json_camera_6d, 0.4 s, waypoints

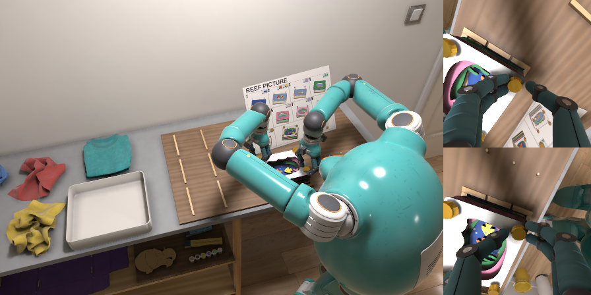R 335 78 1425, 5 72 69, 62 52 -59, 26, tips 0 -22 145, 12 21 146, -12 21 147. L 148 37 1476, 3 70 71, -68 -50 53, 27, tips 0 22 146, 12 -21 146, -12 -22 147. Base. Camera 1174, -4 -71 -71
{"right": {"position": [0.335, 0.078, 1.425], "rotation": [0.783, -0.459, 0.420, 0.620, 0.521, -0.586], "gripper": 0.026, "thumb": [0.000, -0.022, 0.145], "index": [0.012, 0.021, 0.146], "middle": [-0.012, 0.021, 0.147]}, "left": {"position": [0.148, 0.037, 1.476], "rotation": [-0.728, 0.503, -0.466, -0.685, -0.500, 0.530], "gripper": 0.027, "thumb": [0.000, 0.022, 0.146], "index": [0.012, -0.021, 0.146], "middle": [-0.012, -0.022, 0.147]}, "base": [0.000, 0.000, 0.000]}

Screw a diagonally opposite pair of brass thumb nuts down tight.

{"right": {"position": [0.333, 0.079, 1.424], "rotation": [-0.057, -0.690, 0.722, 0.997, -0.073, 0.009], "gripper": 0.026, "thumb": [0.000, -0.022, 0.145], "index": [0.012, 0.021, 0.146], "middle": [-0.012, 0.021, 0.147]}, "left": {"position": [0.148, 0.039, 1.474], "rotation": [0.141, 0.698, -0.702, -0.989, 0.127, -0.072], "gripper": 0.026, "thumb": [0.000, 0.022, 0.146], "index": [0.012, -0.021, 0.146], "middle": [-0.012, -0.021, 0.147]}, "base": [0.000, 0.000, 0.000]}
